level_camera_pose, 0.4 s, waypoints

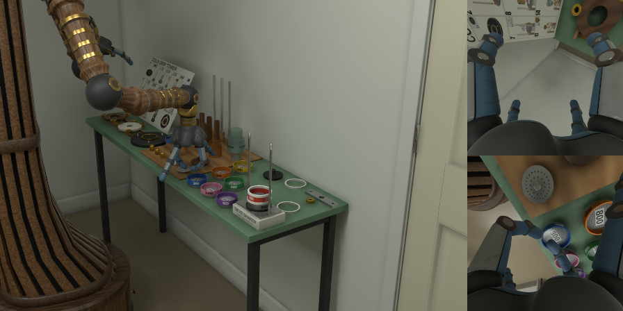R -162 897 2080, 0 100 0, 81 0 -59, 18, tips 0 -20 163, 146 0 157, 0 18 163, -146 0 158. L -599 705 2871, 19 82 54, 12 53 -84, 195, tips 0 110 179, 110 0 179, 0 -110 179, -110 0 179. Base. Camera 951, 0 37 93, 100 0 0
R459724770500600500581500441018t500500500i500500500m500500500r500500500 L350676968519582554512553416195t500500500i500500500m500500500r500500500 B500500500

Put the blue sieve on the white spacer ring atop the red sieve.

R459725770500600500581500441014t500503500i499500500m500499500r501500500
